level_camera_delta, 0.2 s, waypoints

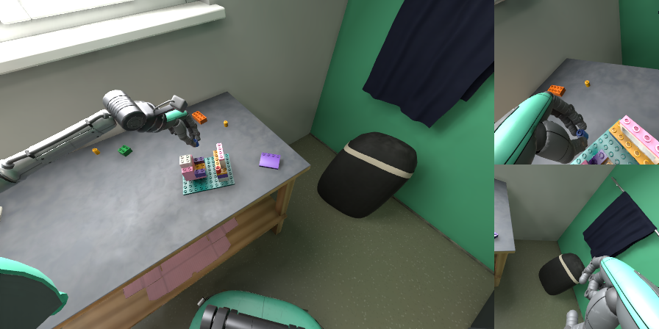R 351 152 136, 0 100 1, 21 -1 98, 28, tips 16 17 107, 16 76 108, 7 43 74, -10 40 66, -22 40 59. L -181 404 414, 26 97 -1, -4 0 -100, 7, tips 15 -34 124, 24 -56 126, 6 -56 125, -11 -43 56, -22 -42 51. Base. Head 12 40. Camera 507, -4 79 61, 100 5 0

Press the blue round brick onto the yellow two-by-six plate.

R500500500500500500501t499500500i500500500m500500499r500500500l500500500 L537501497500522500493t502486496i498510496m500504498r500500500l501501501 B500500500
